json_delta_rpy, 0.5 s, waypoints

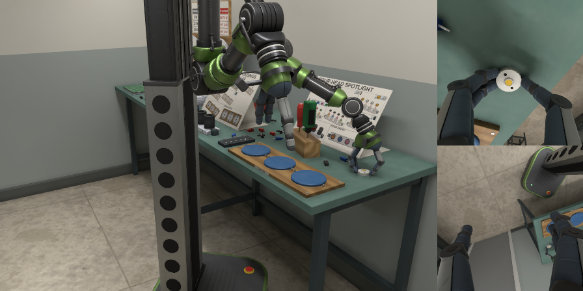R 279 -479 1128, 4 14 -99, -46 88 10, 126, tips 0 -75 146, 12 74 147, -12 74 147. L 580 67 817, 0 0 -100, 88 -48 0, 36, tips 0 26 145, 12 -27 146, -12 -27 146. Base. Camera 319 -1281 1380, -19 92 -34, 98 20 -2

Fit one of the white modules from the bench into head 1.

{"right": {"position": {"x": -0.3, "y": 0.0, "z": 0.1}, "rotation": {"roll": -0.1, "pitch": 0.0, "yaw": 0.0}, "thumb": {"thumb_x": 0.0, "thumb_y": 0.1, "thumb_z": 0.0}, "index": {"index_x": 0.0, "index_y": -0.1, "index_z": 0.0}, "middle": {"middle_x": 0.0, "middle_y": -0.1, "middle_z": 0.0}}, "left": {"position": {"x": -21.0, "y": -4.1, "z": 35.1}, "rotation": {"roll": 0.0, "pitch": 0.0, "yaw": -4.1}, "grip": 0.17, "thumb": {"thumb_x": 0.0, "thumb_y": -9.8, "thumb_z": -2.9}, "index": {"index_x": 0.0, "index_y": 9.0, "index_z": -2.0}, "middle": {"middle_x": 0.0, "middle_y": 8.0, "middle_z": -2.0}}}
